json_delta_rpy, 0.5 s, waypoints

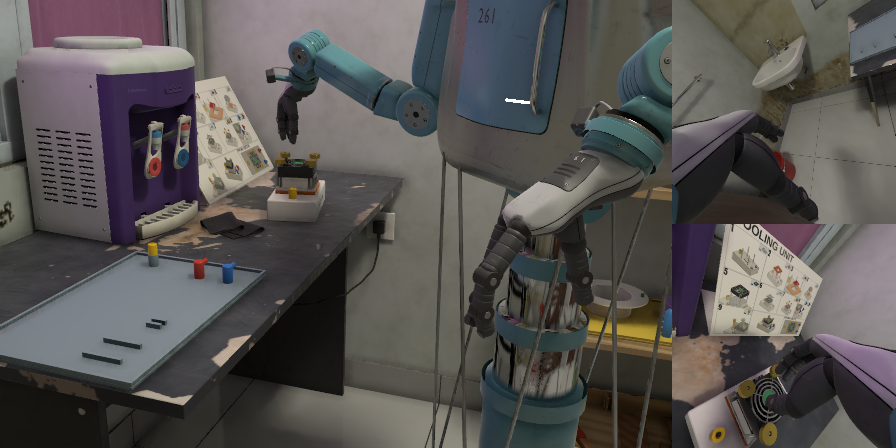R 183 -650 890, 0 0 -100, -11 -99 0, 31, tips 15 24 124, 24 70 125, 6 70 125. L 350 340 921, 0 0 -100, -100 0 0, 96, tips 15 12 123, 21 -106 124, 4 -106 125. Base. Camera 740 742 1163, -42 -86 -31, -90 43 2

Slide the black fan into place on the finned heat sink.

{"right": {"position": {"x": -19.3, "y": -3.9, "z": -16.8}, "rotation": {"roll": 0.1, "pitch": 0.0, "yaw": 41.6}, "thumb": {"thumb_x": 0.1, "thumb_y": -0.2, "thumb_z": 0.0}, "index": {"index_x": 0.0, "index_y": 0.1, "index_z": 0.0}, "middle": {"middle_x": 0.0, "middle_y": 0.1, "middle_z": 0.0}}, "left": {"position": {"x": 0.0, "y": -0.1, "z": 0.0}}, "base": {"forward": 0.6, "left": -0.1, "turn_left": 0.0}}
